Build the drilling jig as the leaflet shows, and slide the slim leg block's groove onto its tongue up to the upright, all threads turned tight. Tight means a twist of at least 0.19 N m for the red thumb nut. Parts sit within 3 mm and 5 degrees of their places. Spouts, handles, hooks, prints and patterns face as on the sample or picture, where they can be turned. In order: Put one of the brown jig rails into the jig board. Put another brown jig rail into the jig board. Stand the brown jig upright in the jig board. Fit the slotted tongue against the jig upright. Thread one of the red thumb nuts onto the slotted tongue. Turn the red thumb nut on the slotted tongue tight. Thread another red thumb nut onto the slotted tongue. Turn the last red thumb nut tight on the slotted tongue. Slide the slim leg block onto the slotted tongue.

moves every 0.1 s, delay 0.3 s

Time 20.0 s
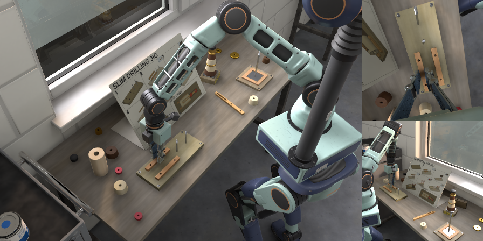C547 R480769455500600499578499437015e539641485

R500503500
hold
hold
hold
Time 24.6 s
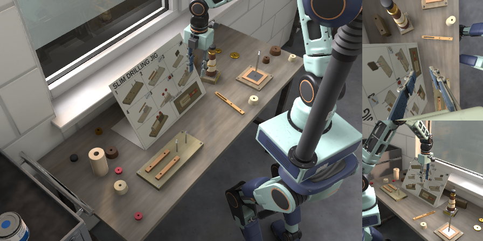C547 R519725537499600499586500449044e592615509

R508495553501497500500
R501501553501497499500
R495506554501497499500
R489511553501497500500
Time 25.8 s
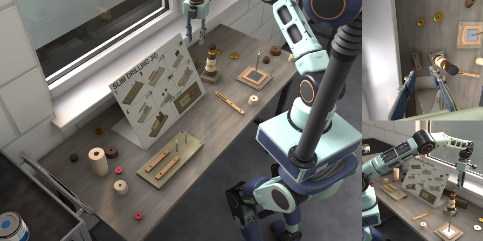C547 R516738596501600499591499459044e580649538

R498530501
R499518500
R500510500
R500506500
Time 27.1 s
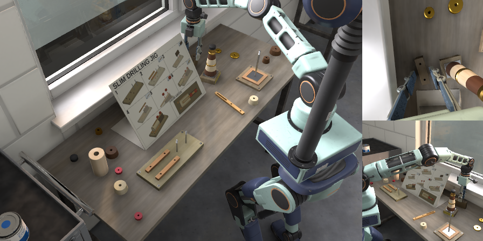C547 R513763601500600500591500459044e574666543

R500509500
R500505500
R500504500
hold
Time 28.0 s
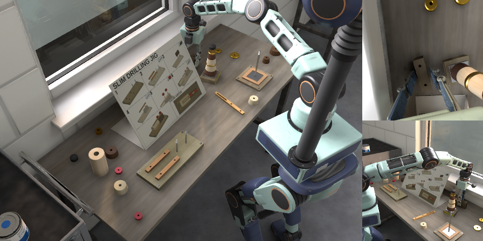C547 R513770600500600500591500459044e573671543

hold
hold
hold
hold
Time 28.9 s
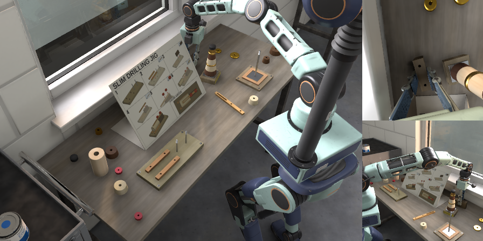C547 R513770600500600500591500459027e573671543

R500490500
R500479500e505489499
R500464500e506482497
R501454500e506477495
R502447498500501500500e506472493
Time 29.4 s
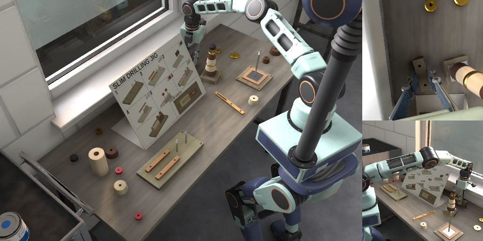C547 R513768600500600500591500459027e573670543

R503445495e507471492
R507446489
R512450482
R518455474499502500500
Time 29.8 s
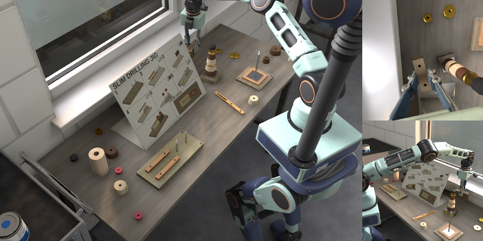C547 R513744599500600501591501459027e577657540

R522461467499503500500
R524468461499503499500
R525475457499503499500
R522481452499503500500
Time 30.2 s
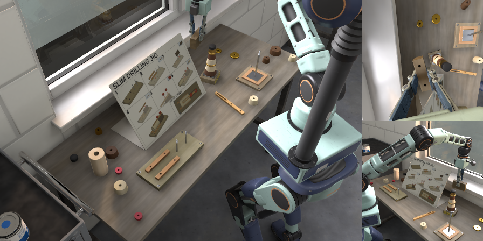C547 R520725589499600501590501457027e587638533

R517485449499503500500
R509492447499503499500
R501498445499503499500
R493504446499503500500
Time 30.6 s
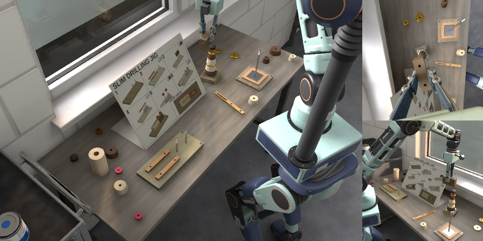C547 R530716569499600501588501453027e598620518

R487508446499503500500
R484512448499503500500
R483513449499503500500
R482513448500503500500e490497490
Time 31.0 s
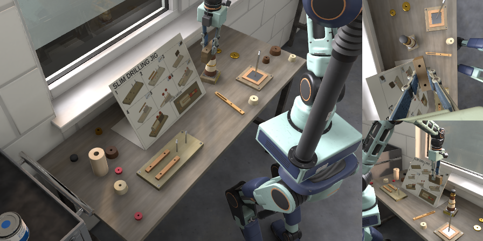C547 R527717545500600501586500449027e598612506

R482512449500503500500
R482513449499503500500
R482513449499503500500
R482513448
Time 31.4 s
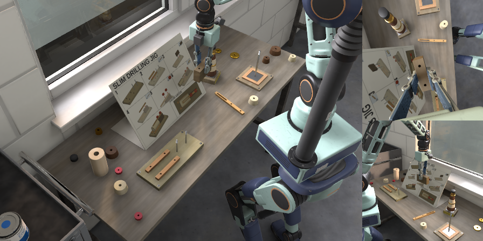C547 R520723523500600501583500445027e593610500

R482513448500502501500
R482513449500503501500
R482513449499503500500
R482512450499503500500
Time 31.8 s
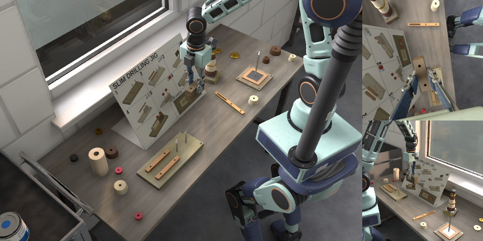C547 R512729501501600501581500442027e585610497

R483513452499503501500
R487515463
R491517475500501501500
R495519488
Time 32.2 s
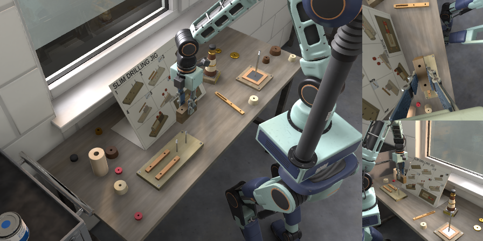C547 R505734481501600501579500438027e577613494

R499520495
R500516499
R500510500
R500505500
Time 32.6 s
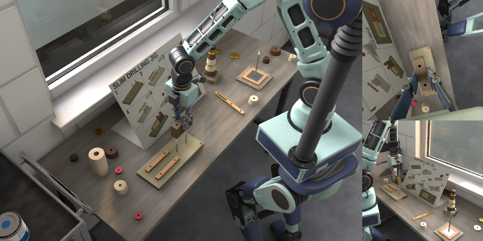C547 R502743472500600501578500437027e567617492

R501503501
hold
hold
hold
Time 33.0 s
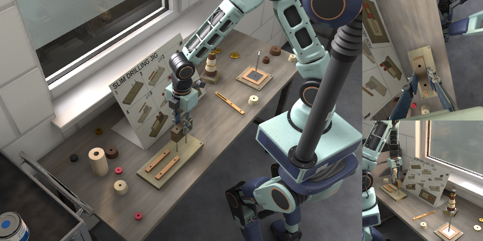C547 R502746472500600501578500437027e566618492

R499502501499500500500
R499505502
R500505502
R500505500
R500505500
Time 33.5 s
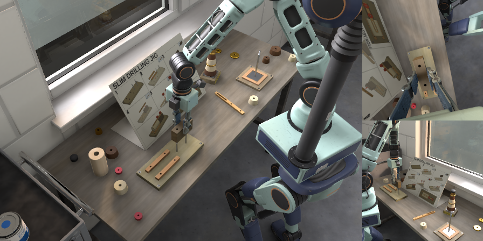C547 R502747472500600500578500437027e565619493

R500505500
R500506500
R500507500
R500506501
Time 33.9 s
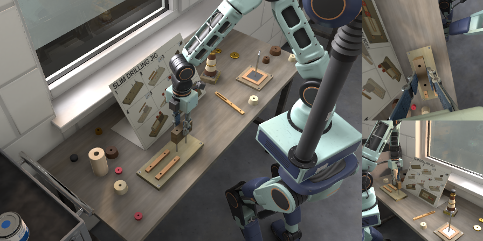C547 R502749473500600500578500437027e564620494

R500505501
hold
hold
hold
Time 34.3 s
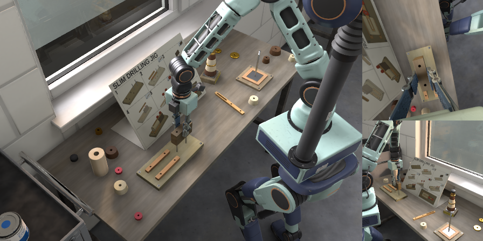C547 R502750472500600500578500437027e563621494

R501508501
R501514501
R500518501
R501518501
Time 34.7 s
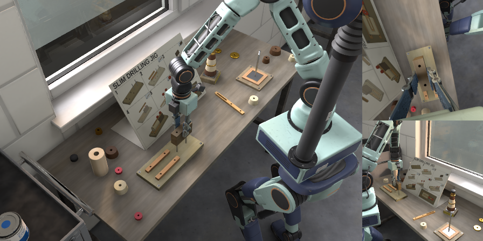C547 R502751472500600500578500437027e562621494

R501518501
R501518501
R500518500
R501517500
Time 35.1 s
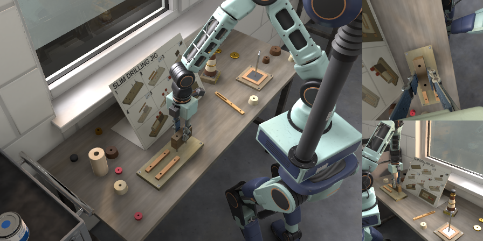C547 R502758473500600500578500437027e559624494

R501516501
R501516500
R501515500
R501513500
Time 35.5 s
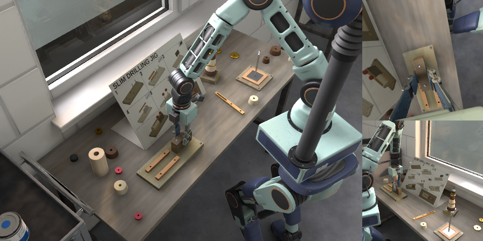C547 R502763472500600500578500437027e556626494

R501512500
hold
hold
R501507500
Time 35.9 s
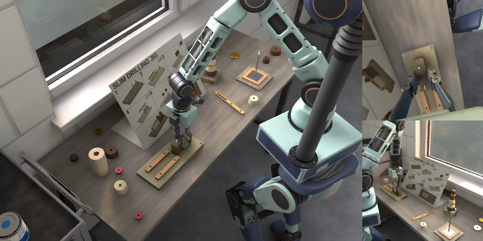C547 R502766473500600500578500437027e553628494

R501502500
R501500500
R501499500
hold
hold
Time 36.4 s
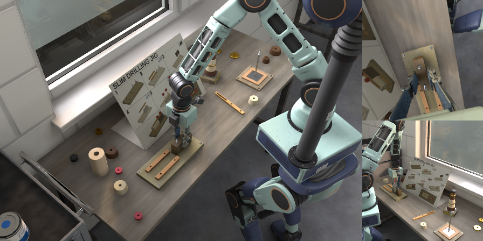C547 R502766473500600500578500437027e554628494

R501499500500500500513
hold
hold
hold
R499495500
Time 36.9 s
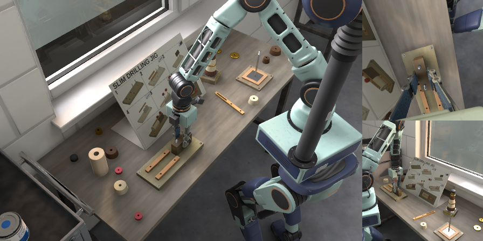C547 R502766473500600500577500437036e554628494

R499486500
R501475502500501500491
R505464505500503500500
R514465514500510500500
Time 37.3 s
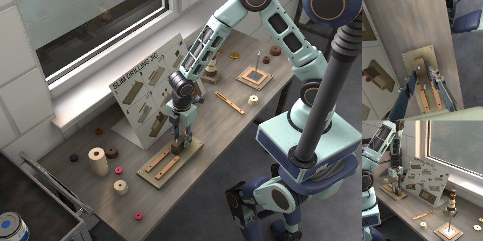C547 R502763473500600500578500437040e555626494

R528479527500523500500
R537492536499531500500
R539498538499533499500
R540501538500533499500
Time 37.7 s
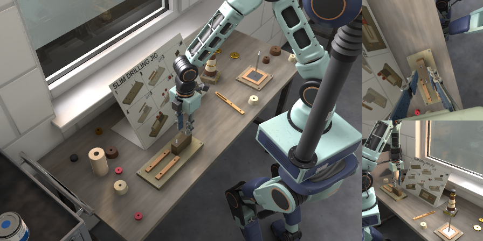C547 R508750479500600500565501424031e568617493

R539503538500533499500
R539505538500533499500
R539507539501534499500
R539509537501533500500
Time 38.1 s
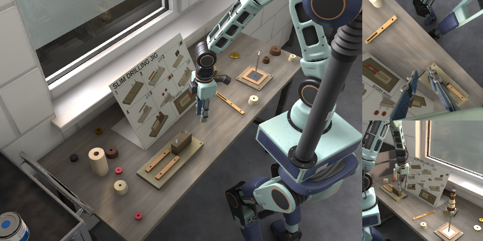C547 R525750495500600499521499402031e580611493

R538511536500533500500
R538513537500532499500
R537515537501532499500
R536517535501532499500
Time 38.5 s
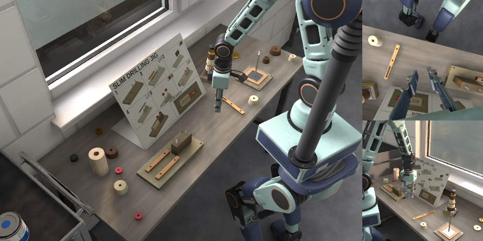C547 R542754512499600499471499404031e586610495

R535520533501531499500
R526523525501524500500
R514525513
R503521504
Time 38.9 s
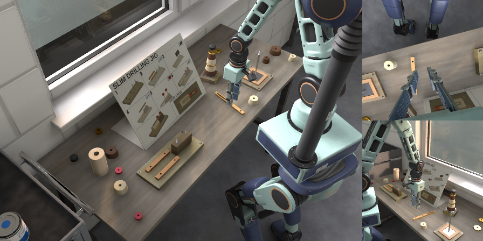C547 R558761527500600500430500428031e588613503

R500514500
R500508500
R500504500500500500500
hold
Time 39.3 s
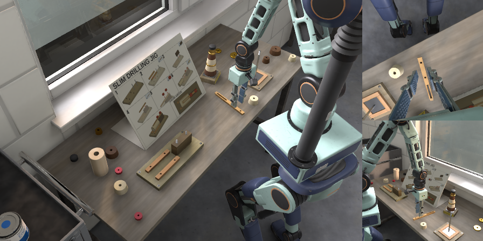C547 R561770531500600500423500436031e585617509

hold
hold
R498507501
R496513502500501500500
R497513502
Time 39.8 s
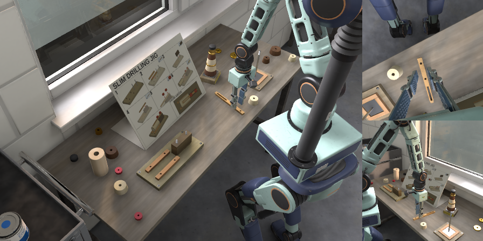C547 R561771531500600500423500436031e583619511

R499509501
R500506500
R500504500
hold
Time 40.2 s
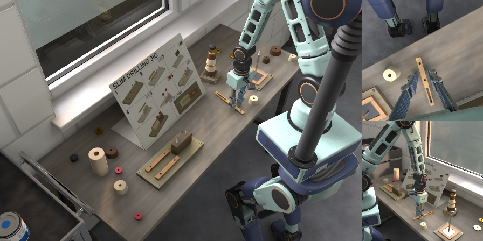C547 R560776531500600500423500437031e579622514

hold
R500501500500500500490
R500501500500500500490
R500501500500500500490
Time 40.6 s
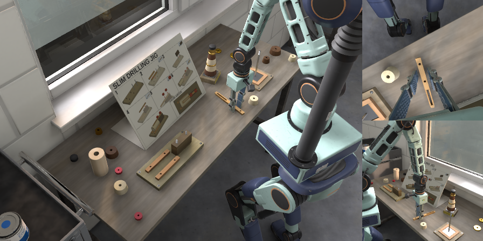C547 R560777531500600500423500437031e579623514

R500501500500500500485
hold
hold
hold
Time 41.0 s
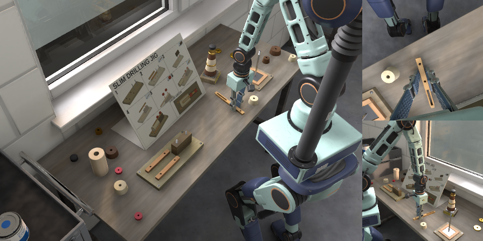C547 R560777531500600500423500437015e579623514

hold
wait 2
R500491500
R498481498500498500500
R490472490500491500500
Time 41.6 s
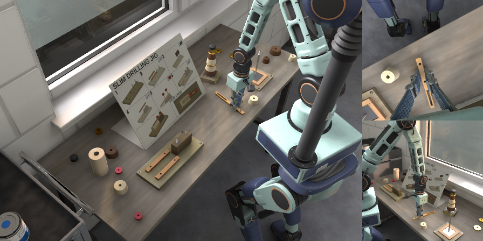C547 R560777531500600500423500437014e579623514

R480470480500483500500
R471474471500475499500e504485477
R465481465500470499500
R463485464500468500500
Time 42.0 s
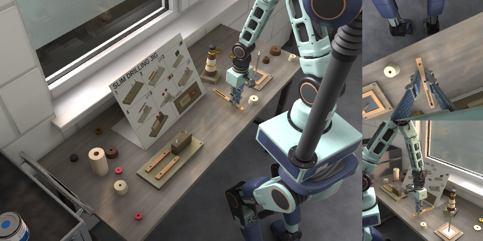C547 R557768528500600500429500430014e583618509

R462485462499467500500
R462485462499467500500
R462485463499467501500
R462485462499467501500
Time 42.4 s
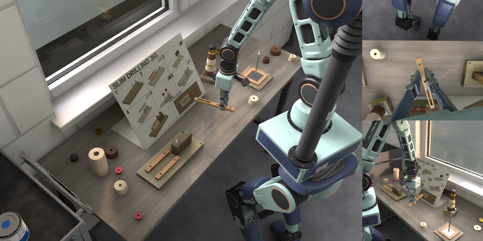C547 R540759511501600501472501404014e581612498

R463485462499468500500
R462485462500467500500
R462485463500468500500
R463485463499468500500
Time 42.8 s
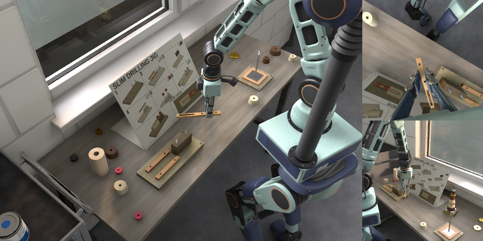C547 R526753497500600501516501401014e579612494

R464486465499469500500
R470493471499474501500
R478503478499481501500
R488513488500490501500
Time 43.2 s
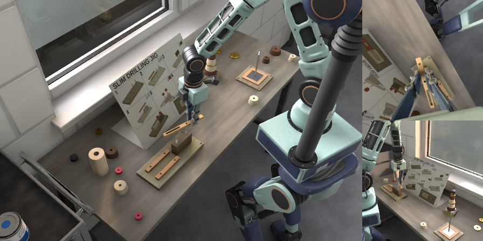C547 R510746481501600501560500420014e572614493

R496518495
R499516499
R500511501500500500500
R500506501
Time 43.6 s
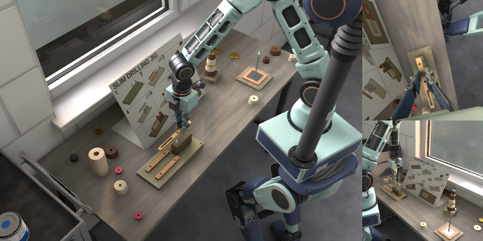C547 R502748473500600501578500437014e564619493

R500503500
hold
hold
hold
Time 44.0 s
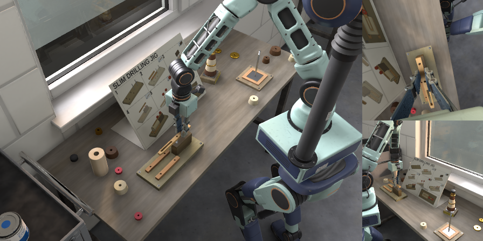C547 R502753473500600501578500437014e561622494

R500501500499500500500
R500502500
R500504500
R500505499
R500506499
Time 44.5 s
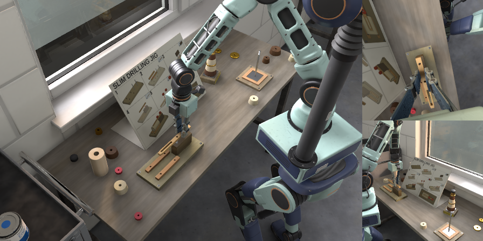C547 R502753473500600500578500437014e561622494

R500506500
R500505501
R500504500
hold
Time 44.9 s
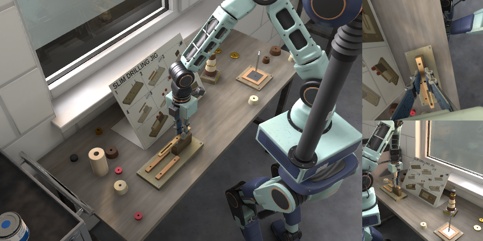C547 R502755472500600500578500437014e560623494

R500500500
hold
hold
R500504500
R500508500
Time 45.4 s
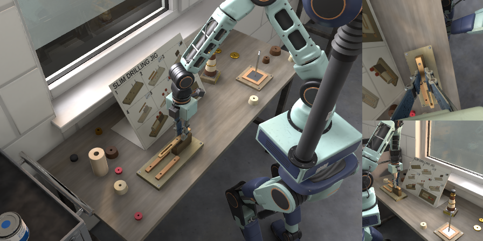C547 R502757472500600500578500437014e559623494

R500508500
R500505500
R500503500
R500502500500500500500
hold
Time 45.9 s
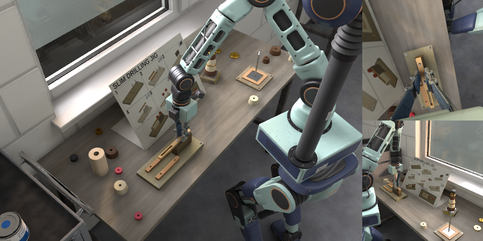C547 R502759472500600500578500437014e558625494

hold
R500502500500500500513
hold
hold
hold
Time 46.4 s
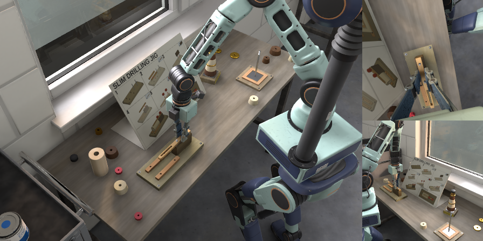C547 R502759472500600500578500437014e558625494

R501498500
R501489500
R495479501500496500500
R487473502500489500500
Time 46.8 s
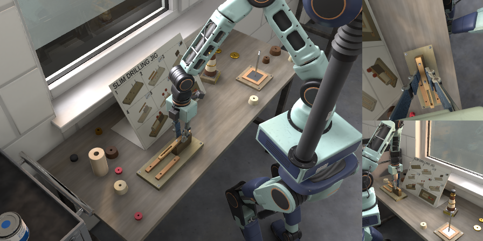C547 R502759472500600500578500437026e558625494

R476476503500480500500
R466485504500470500500
R466493504500470499500
R473497503500477500500
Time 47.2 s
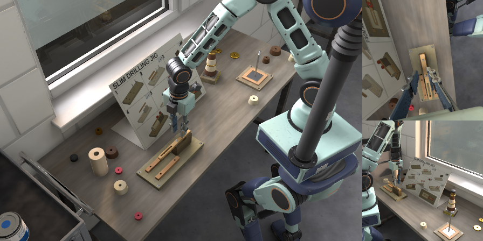C547 R496749473500600500587500450027e561623496

R485498501500486501500
hold
R499500500
R500501500500500500500
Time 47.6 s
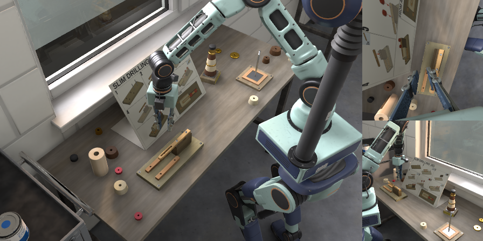C547 R486747474501600499598499482027e556629500

hold
hold
B499501500
B497506500
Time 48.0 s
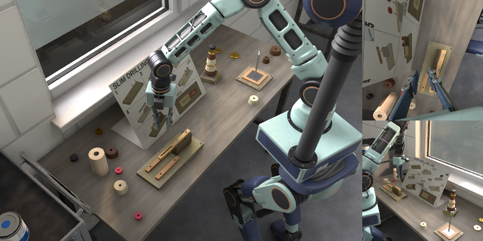C547 R485747474500600499599500484027e555630500

B495512500
B493519500
B491525500
B490530500
B488533500
